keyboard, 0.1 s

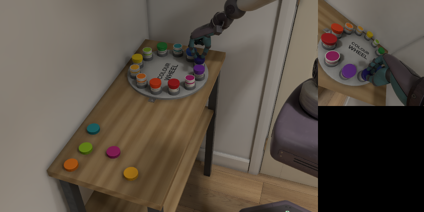R 125 778 1165, 0 100 0, -91 0 41, 10, tips 15 35 125, 24 61 126, 6 60 126, -10 40 66, -22 39 59. Base. Camera 848, -3 66 75, 100 4 0

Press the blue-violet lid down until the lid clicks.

> a6 r6 s9 z16 thumb 0 -1 0
